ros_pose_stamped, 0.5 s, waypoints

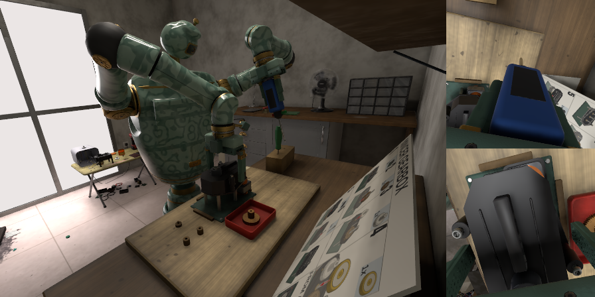R 432 -51 123, -1 0 -100, 98 21 -1, 110. L 433 177 320, 29 5 -96, 94 19 30, 42. Base. Camera 893 -402 390, -76 57 -31, 62 79 -6
right_pose: {position: {x: 0.4322, y: -0.0507, z: 0.1229}, orientation: {x: -0.630, y: -0.776, z: 0.004, w: 0.003}}
right_gripper: {position: 0.1100}
left_pose: {position: {x: 0.4328, y: 0.1770, z: 0.3200}, orientation: {x: 0.624, y: 0.767, z: 0.113, w: 0.098}}
left_gripper: {position: 0.0418}
base: {forward: 0.0000, left: 0.0000, turn_left: 0.000}

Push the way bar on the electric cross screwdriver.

right_pose: {position: {x: 0.4379, y: -0.0597, z: 0.2122}, orientation: {x: -0.629, y: -0.774, z: -0.037, w: 0.052}}
left_pose: {position: {x: 0.4420, y: 0.0866, z: 0.3107}, orientation: {x: 0.621, y: 0.759, z: -0.041, w: 0.189}}
left_gripper: {position: 0.0319}
base: {forward: -0.0001, left: -0.0001, turn_left: 0.000}
